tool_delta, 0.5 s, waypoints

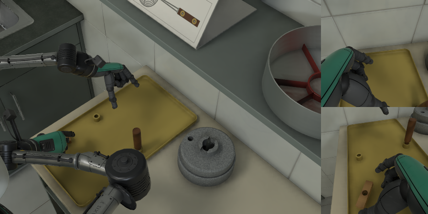R -322 1024 718, -15 78 61, 97 1 23, 56, tips 15 -2 124, 15 96 126, 7 43 74, -10 40 66, -21 39 59. L -112 948 827, 38 87 -32, -57 -5 -82, 65, tips 15 8 124, 15 -101 125, 7 -44 74, -10 -40 66, -22 -39 60. Base. Camera 1100, -1 77 63, 100 1 0

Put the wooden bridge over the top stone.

R487502550500500501499i500499499m500500500r500500500l500500500 L500500500t501501500i501499500m500500499r500500500l500500500 B500500500
